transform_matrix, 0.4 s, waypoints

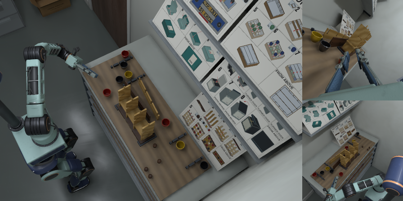R 442 206 150, 39 -92 -8, -49 -28 82, 24. Base. Camera 151 -699 1744, 28 32 -90, 84 -54 7
matrix: 0.780 -0.491 0.388 0.442 0.279 -0.281 -0.918 0.206 0.560 0.824 -0.082 0.150; gripper: 0.024
base: 0.000 0.000 0.000

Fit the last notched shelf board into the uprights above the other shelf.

matrix: 0.640 -0.749 0.170 0.524 -0.076 -0.282 -0.956 0.126 0.764 0.599 -0.238 0.160
